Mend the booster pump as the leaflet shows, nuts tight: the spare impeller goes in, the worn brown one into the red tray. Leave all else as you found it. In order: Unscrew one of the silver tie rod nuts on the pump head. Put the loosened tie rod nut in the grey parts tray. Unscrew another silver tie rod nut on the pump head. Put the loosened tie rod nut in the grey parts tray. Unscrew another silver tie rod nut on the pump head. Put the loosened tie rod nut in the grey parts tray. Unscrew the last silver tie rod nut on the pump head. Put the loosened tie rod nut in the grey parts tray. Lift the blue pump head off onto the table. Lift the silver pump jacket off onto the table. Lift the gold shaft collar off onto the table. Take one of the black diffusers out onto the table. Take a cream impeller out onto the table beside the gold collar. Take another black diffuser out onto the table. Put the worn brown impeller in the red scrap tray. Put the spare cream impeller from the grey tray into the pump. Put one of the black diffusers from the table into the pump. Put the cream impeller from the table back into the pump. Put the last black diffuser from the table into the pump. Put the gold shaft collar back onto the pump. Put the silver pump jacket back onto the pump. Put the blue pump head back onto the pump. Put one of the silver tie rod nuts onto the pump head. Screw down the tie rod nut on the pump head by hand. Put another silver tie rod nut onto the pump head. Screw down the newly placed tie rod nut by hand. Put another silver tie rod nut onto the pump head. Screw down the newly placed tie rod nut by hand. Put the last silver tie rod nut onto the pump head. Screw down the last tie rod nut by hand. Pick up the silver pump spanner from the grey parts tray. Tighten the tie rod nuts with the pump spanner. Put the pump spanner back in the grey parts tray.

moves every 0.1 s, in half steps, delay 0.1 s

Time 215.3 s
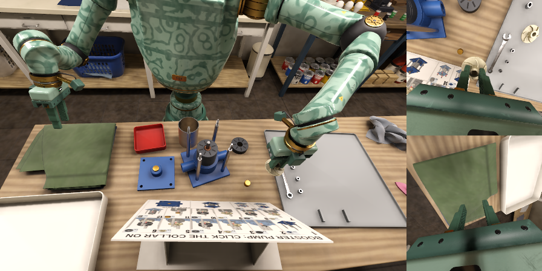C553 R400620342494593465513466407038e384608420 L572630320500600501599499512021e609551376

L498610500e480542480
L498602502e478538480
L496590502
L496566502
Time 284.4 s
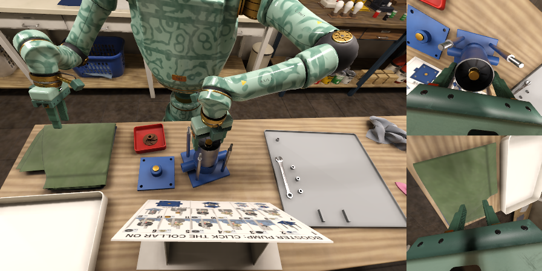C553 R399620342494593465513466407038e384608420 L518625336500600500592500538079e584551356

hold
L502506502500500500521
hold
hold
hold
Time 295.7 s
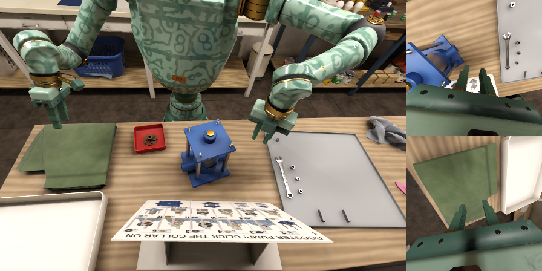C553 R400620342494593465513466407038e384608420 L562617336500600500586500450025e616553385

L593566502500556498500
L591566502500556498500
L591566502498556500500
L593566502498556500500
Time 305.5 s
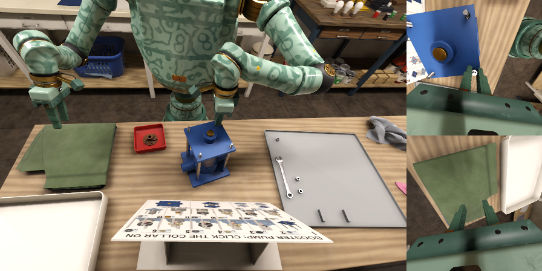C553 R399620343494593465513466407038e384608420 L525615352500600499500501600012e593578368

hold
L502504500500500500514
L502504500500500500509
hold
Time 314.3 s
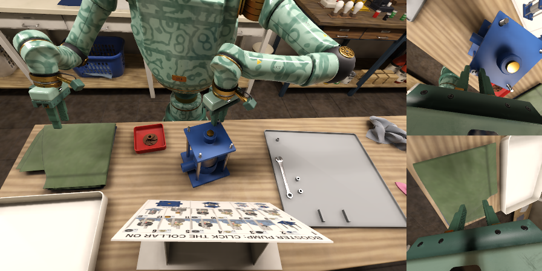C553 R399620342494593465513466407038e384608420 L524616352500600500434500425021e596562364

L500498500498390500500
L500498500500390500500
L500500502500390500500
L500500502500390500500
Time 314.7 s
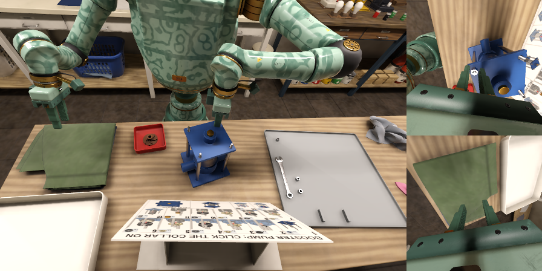C553 R399620342494593465513466407038e384608420 L524616352500600499509499400021e596557364

L500498502500390500500
L500498500500390500500
L500498500500390500500
L500498502500392500500e498488498
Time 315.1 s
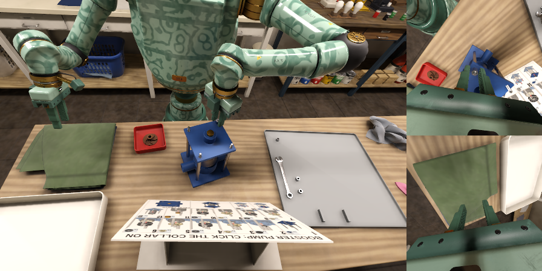C553 R399620342494593465513466407038e384608420 L524616352500600500578500438021e595553363

L500498502500390500500
L500500502500390500500
L500500500500390500500
L500500502500390498500
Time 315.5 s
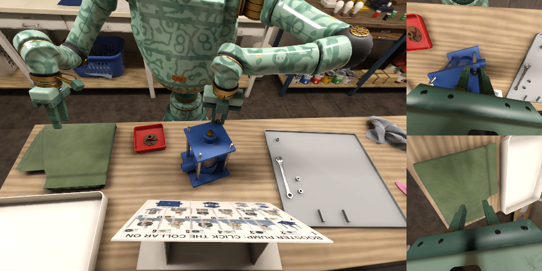C553 R399620342494593465513466407038e384608420 L524616353500600500599500513021e595549363

L500498502500414498500
L498498500500456500500
hold
hold
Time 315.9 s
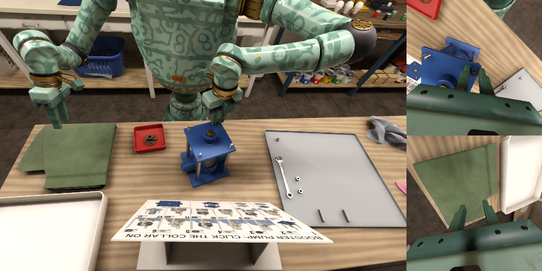C553 R399620342494593465513466407038e383608420 L524615353501600500586499550021e594547362

L500498502500502500479
hold
hold
hold
L500500500500524500500
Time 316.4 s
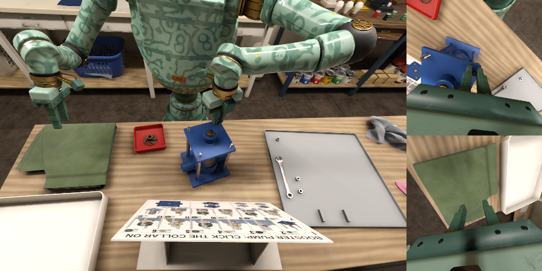C553 R400620342494593465513466407038e384608420 L524615353501600500587499550012e594547362

L500500500500566500500
L500500500500598502500
L500500500500610502500
L498500500500610500500
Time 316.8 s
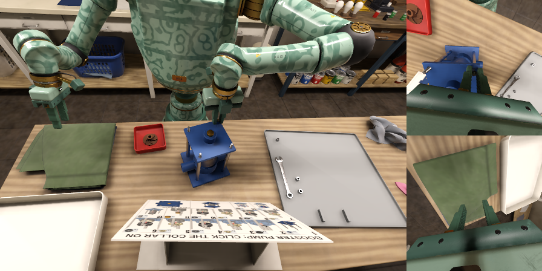C553 R400620342494593465513466407038e384608420 L525615353500600500600500501012e595550363

L498500500500610500500
L498500500500610500500e504526504
L496500500502610500500
L496500500502610502500
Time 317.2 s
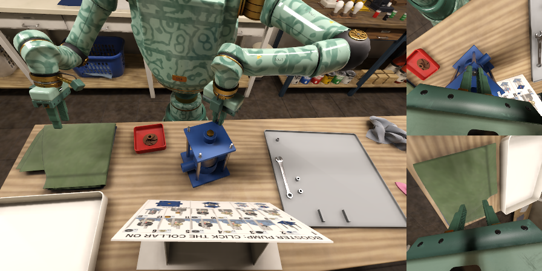C553 R400620342494593465513466407038e384608420 L525616353501600499570499428012e596555363

L496500500502610502500
L496500500500612502500
L494500501500610502500
L494500503502610502500
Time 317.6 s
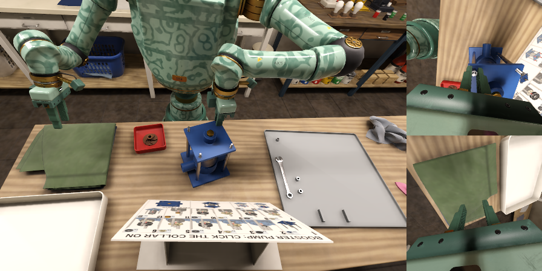C553 R400620342494593465513466407038e384608420 L525616352501600499496499400012e596558364

L494500503502610502500
L494500503502610502500e498530504
L494500505502610502500
L494500505502610502500
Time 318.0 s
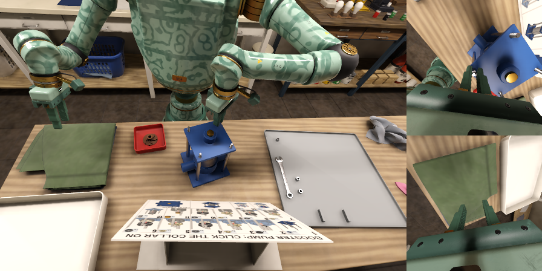C553 R400620342494593465513466407038e383608420 L525616352501600499426500433012e595564365

L496500504502610502500
L496500504502612502500
L496500504502612500500
L496500504502610500500
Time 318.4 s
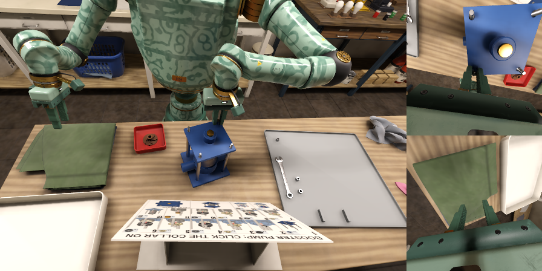C553 R399620342494593465513466407038e383608420 L525616352501600499400501508012e595568365

L498500504502610500500e495530507
L498500504502610500500
L500500504502610500500
L500502504502610500500
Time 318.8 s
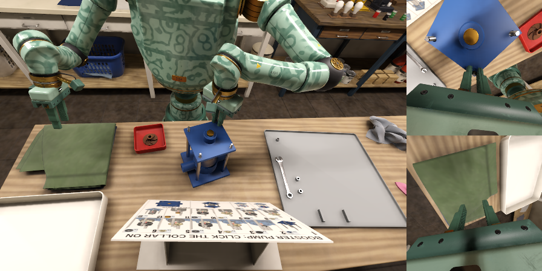C553 R399620342494593465513466407038e383608420 L524616352501600499436501577012e594573367

L500502502502612500500
L500502502502586500500e493526507
L500500502502542500500
L502500502502512500500
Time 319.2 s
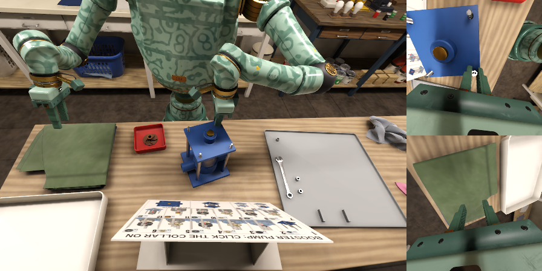C553 R399620342494593465513466407038e384608420 L524616352500600499499501600012e593578368

hold
hold
L502500500500500500514
L502500500500500500509
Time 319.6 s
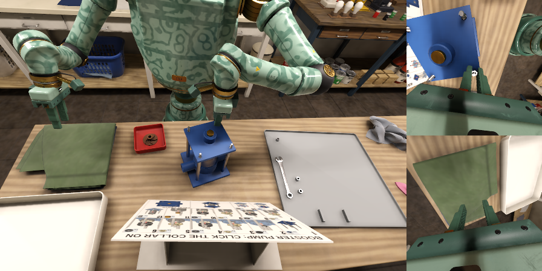C553 R399620342494593465513466407038e384608420 L524616352500600499501501600012e593578368

hold
L500500502
L498500502500474500500
L500500502500432500500
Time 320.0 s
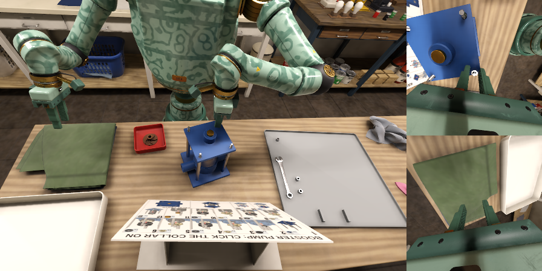C553 R400620342494593465513466407038e384608420 L524616352500600499499501600021e593577368

L500498500500402500500
L500498500500392500500
L500498500500390498500e501478492
L500498502500390498500
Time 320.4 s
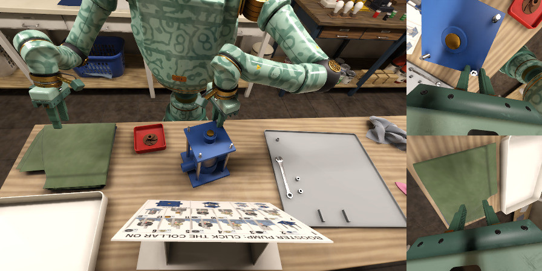C553 R400620342494593465513466407038e384608420 L524616352500600500435500576021e594572366

L500500502498390500500
L500500500498390500500
L500498500500390500500
L500498500500390500500
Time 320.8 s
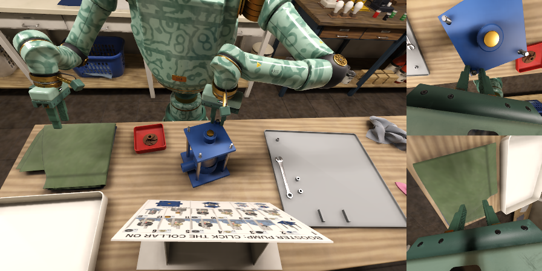C553 R400620342494593465513466407038e383608420 L524616352500600500400500505021e595567365

L500498502500390500500
L500498502500390498500e502482496
L500498502500390498500
L500500502500390500500
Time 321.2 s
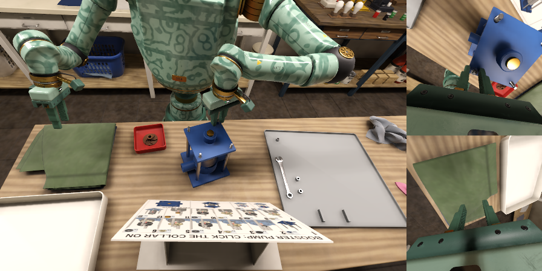C553 R400620342494593465513466407038e384608420 L524616352501600500427500432021e595562364

L500498500498390500500
L500498500498390500500
L500498502500390500500
L500500502500390500500
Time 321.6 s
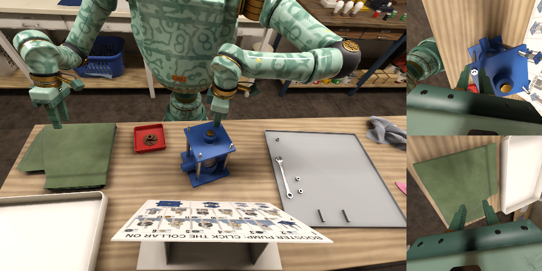C553 R399620342494593465513466407038e384608420 L524616352500600499499499400021e596557364

L500500500500390498500
L500498500500390500500
L500498502500390500500e500486498
L500498502500390500500
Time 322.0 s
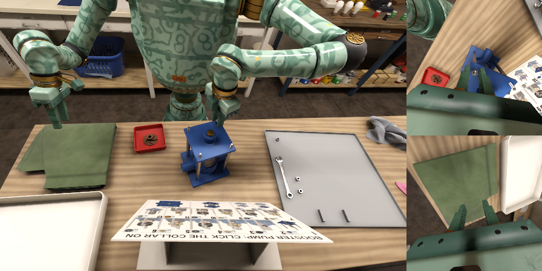C553 R399620342494593465513466407038e384608420 L524616352500600499571499430021e595553363

L500498502500390500500
L500498500498392500500
L500500500498390500500
L500500502500390500500
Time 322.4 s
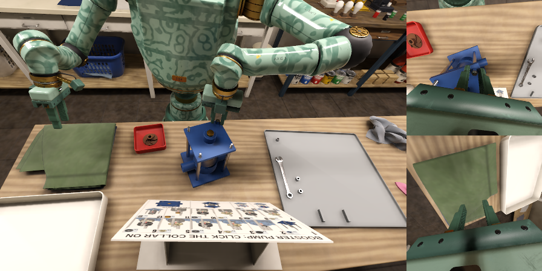C553 R399620342494593465513466407038e383608420 L524616352500600499600500502021e595549362

L500498502500414500500
L500498502500456500500
hold
hold
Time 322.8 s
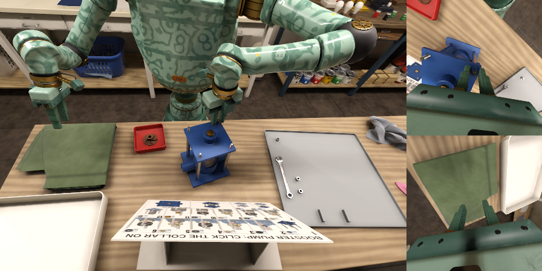C553 R399620342494593465513466407038e383608420 L524616353500600500587500550021e595547362

L500500500500502500479
hold
L500498500500500500500
hold
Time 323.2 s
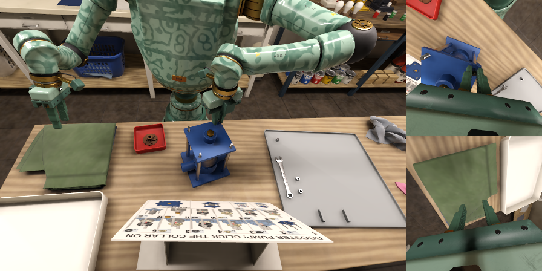C553 R400620342494593465513466407038e383608420 L524616353500600500587500550012e595547362

L500500500500524500500
L500500500500566500500
L500500500500598500500
L500500500500610500500e500524502
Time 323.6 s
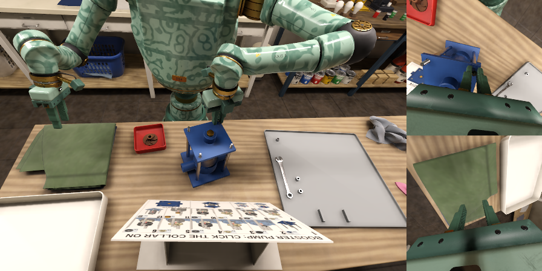C553 R400620342494593465513466407038e383608420 L524616353500600500598500521012e595549363

L498500500502610500500
L498500500502610500500
L498500500500610500500
L496500500500612500500
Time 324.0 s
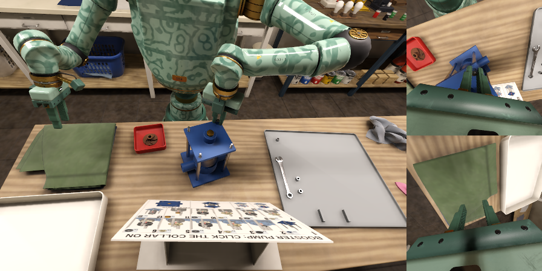C553 R400620342494593465513466407038e384608420 L525616353501600500583499444012e595553363

L496500500500610502500
L496500500502610502500
L494500501502610502500e500528504
L494500501500612502500
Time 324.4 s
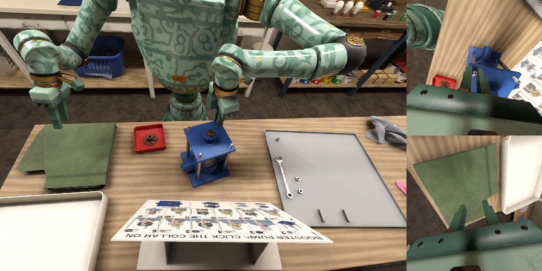C553 R400620342494593465513466407038e384608420 L525616352501600500517500401012e596557364

L494500503500610502500
L494500503502610502500
L494500503502610502500
L494500505502610502500
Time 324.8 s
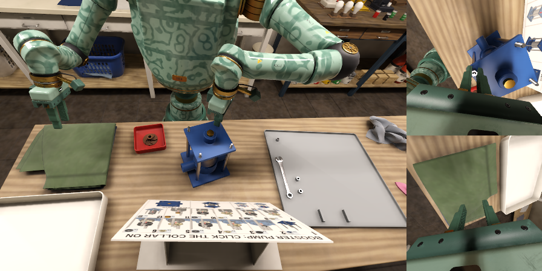C553 R400620342494593465513466407038e384608420 L525616352501600499441500420012e596562364

L494500505502610502500
L494500505502610502500e496530504
L496500504502612502500
L496500504502612502500
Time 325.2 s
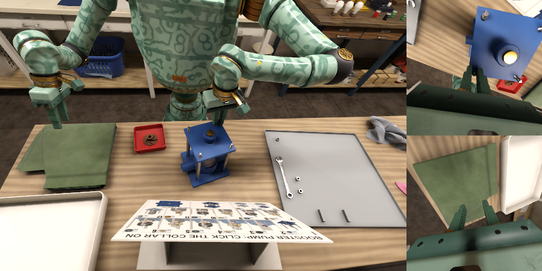C553 R400620342494593465513466407038e383608420 L525616352501600499401501487012e595567365

L496500504502610500500
L498500504502610500500
L498500504502610500500
L498500504502610500500e493532507
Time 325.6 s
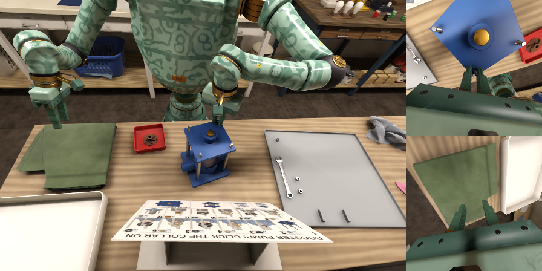C553 R399620342494593465513466407038e383608420 L524616352500600499422501562012e594571366

L500500504502610500500
L500502504502612500500
L500502502502586500500
L500502502502544500500
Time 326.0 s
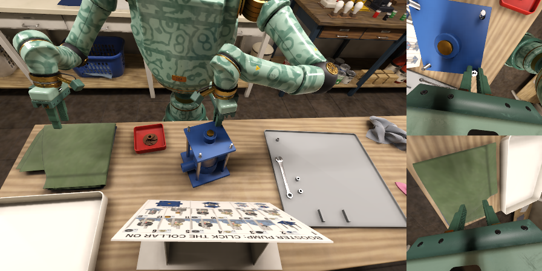C553 R399620342494593465513466407038e383608420 L524616352501600499490501599012e593577368

hold
hold
L500500502500498500514
L500500502500498500509
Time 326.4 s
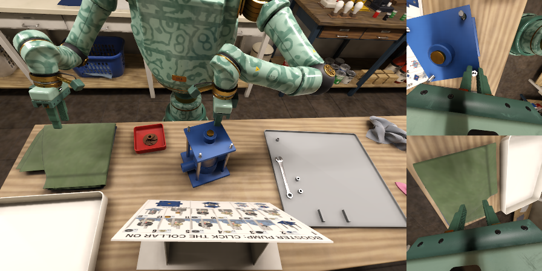C553 R400620342494593465513466407038e384608420 L524616352500600499501501600012e593577368

hold
L502500500
L502500500500492500500
L500500500500456500500
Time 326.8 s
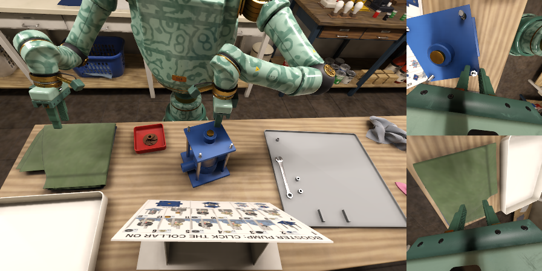C553 R400620342494593465513466407038e384608420 L524616352500600499500501600021e593577368

L500498500500416500500
L500498500500394500500e508478495
L500498502500390500500
L500500502500390500500
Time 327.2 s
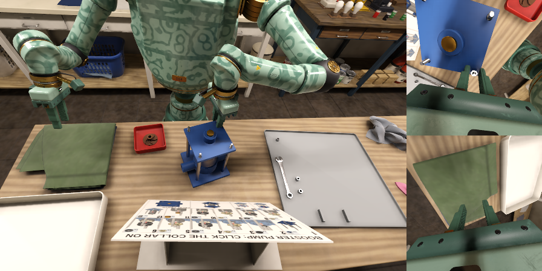C553 R399620342494593465513466407038e383608420 L524616352500600500443500582021e594573367

L500498500498390498500
L500498500498390498500
L500498502500390500500
L500498502500390500500e504484498
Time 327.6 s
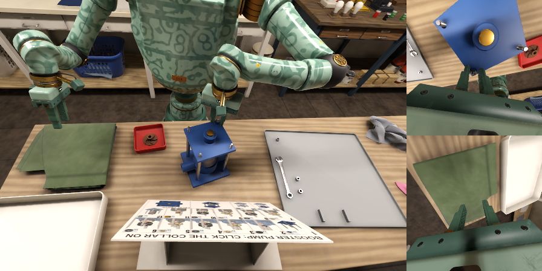C553 R399620342494593465513466407038e383608420 L524616352501600499401501515021e595567365

L500498500500390500500
L500500502500390500500
L500500500498390500500
L500498502498390498500
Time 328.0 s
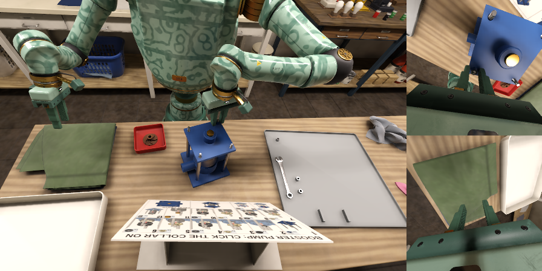C553 R399620342494593465513466407038e384608420 L524616352500600500420500439021e596563365

L500498502500390498500
L500498502500390500500
L500500500500390500500
L500498500500390500500
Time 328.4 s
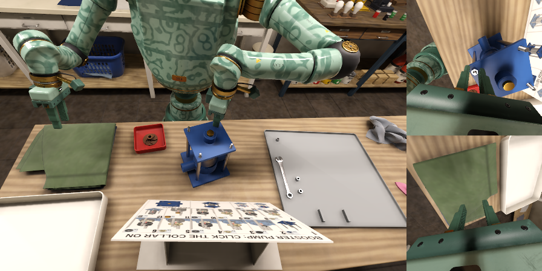C553 R399620342494593465513466407038e384608420 L524616352501600499489500401021e595558364

L500498500500390500500e500486498
L500498502500390500500
L500500502498390500500
L500500502498390500500
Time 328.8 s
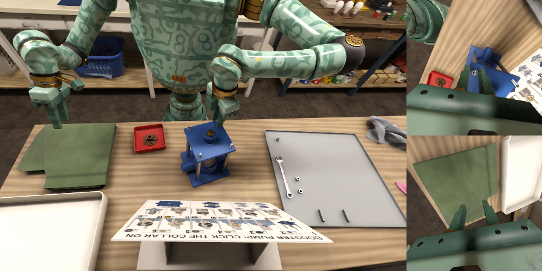C553 R400620342494593465513466407038e384608420 L524616352500600500564500423021e595554363

L500498500500390500500
L500498500500390500500
L500498502500390500500
L500500502500390500500
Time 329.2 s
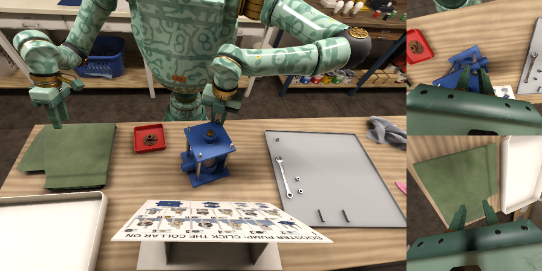C553 R399620342494593465513466407038e384608420 L524616352500600499600500492021e595550362

L500500502500396500500
L500498500500434500500
L500498500500474500500
hold
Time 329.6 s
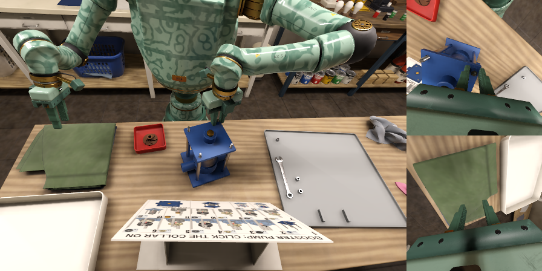C553 R399620342494593465513466407038e384608420 L524616353500600500587500550021e594547362

L500500502500500500479
hold
hold
hold
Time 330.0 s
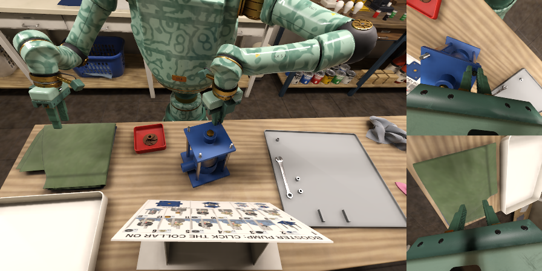C553 R400620342494593465513466407038e384608420 L524616353500600500587500550012e594547362

L500498500500508500500
L500500500500546500500
L500500500500588500500
L500500500500608500500e506526503
